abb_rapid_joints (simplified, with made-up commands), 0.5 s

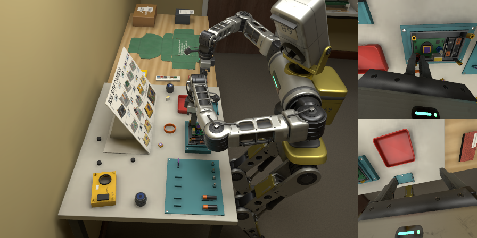R joints 97 68 -93 123 -86 92 -126, 362 -270 124, 1 0 -100, 1 -100 0, 110. L joints 78 8 -84 90 78 -94 -113, 402 -39 54, 0 0 -100, 25 97 0, 11. Torso joints 377. Base. Camera 476 947 942, 0 -75 -67, -100 -3 4
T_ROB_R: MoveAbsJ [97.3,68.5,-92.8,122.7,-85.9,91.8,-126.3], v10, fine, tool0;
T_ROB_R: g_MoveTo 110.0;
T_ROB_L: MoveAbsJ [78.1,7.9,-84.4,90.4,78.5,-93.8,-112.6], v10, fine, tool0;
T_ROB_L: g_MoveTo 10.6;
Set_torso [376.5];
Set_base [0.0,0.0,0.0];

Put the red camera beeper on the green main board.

T_ROB_L: MoveAbsJ [77.6,7.8,-84.7,90.2,78.0,-93.5,-112.6], v10, fine, tool0;
T_ROB_L: g_MoveTo 0.0;
Set_base [0.1,0.0,0.0];
